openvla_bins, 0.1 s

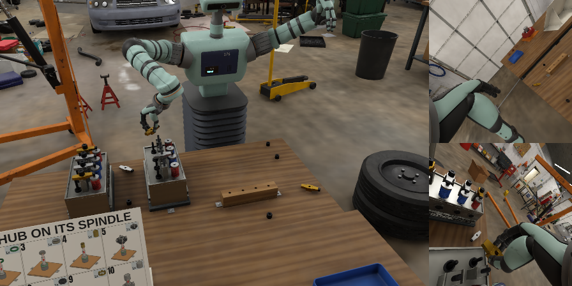R -240 -54 1239, 1 85 53, -88 -24 40, 17, tips 14 24 104, 21 54 105, 5 53 105. L 422 -456 1279, 1 85 53, -27 -51 82, 81, tips 13 10 103, 18 -89 104, 3 -90 105. Base. Camera 834, -1 -85 -53

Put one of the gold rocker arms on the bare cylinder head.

130 128 128 128 140 136 6 128 128 128 128 128 128 128 128 128 128 128 128 128 128 128 255 128 128 128 128 128 128 128 128 128 128 128 128
